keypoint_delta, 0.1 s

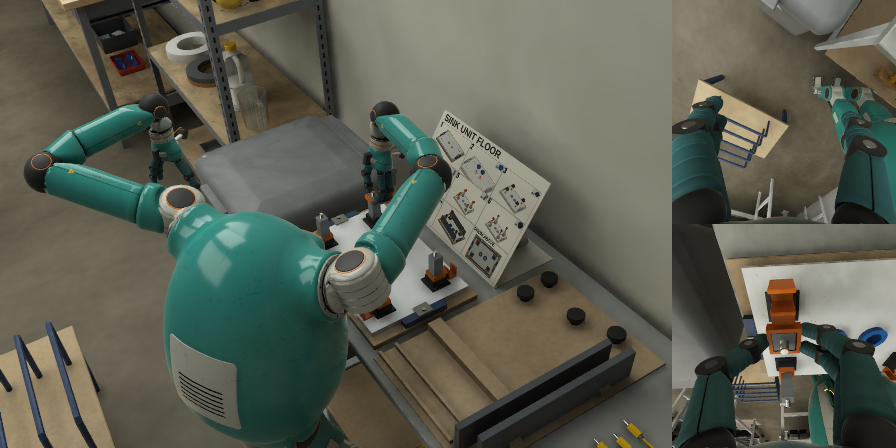R -6 1173 1523, -18 98 -12, 49 -1 -87, 31, tips 0 -24 145, 12 24 146, -12 24 146. L -526 1082 1515, 0 100 0, 84 0 -54, 126, tips 0 75 145, 12 -74 147, -12 -74 147. Base. Camera 2158, -6 64 77, 100 9 0

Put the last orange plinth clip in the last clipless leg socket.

R500516500507499487493499513t500510497i500492498m500492498 L500500500 B500500500
